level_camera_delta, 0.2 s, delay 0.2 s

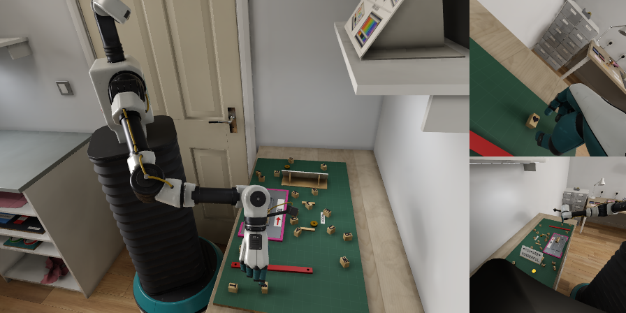R 15 720 522, -1 100 1, -12 0 -99, 17, tips 15 24 124, 15 70 125, 6 43 74, -10 40 66, -22 39 59. Base. Camera 789, -4 52 85, 100 9 0

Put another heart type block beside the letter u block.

R499500493499504499501t499499500i500500500m500500500r500500500l500500500 B500500500
